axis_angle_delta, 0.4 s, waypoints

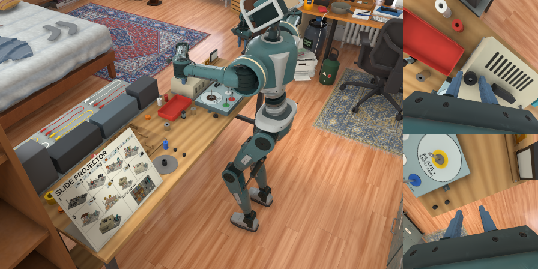R 390 -474 152, 0 -1 -100, 99 -17 0, 38. L 523 19 118, -1 0 -100, 37 -93 0, 37. Base. Camera -457 1410 1201, 39 -63 -67, -85 -52 -1

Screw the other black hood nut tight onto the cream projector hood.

right position: -0.3 1.6 -0.1; rotation: 0.99 -0.02 -0.14 0.9
left position: 0.0 0.0 1.7; rotation: 0.39 0.07 -0.92 0.1
base: 0.0 0.0 0.0
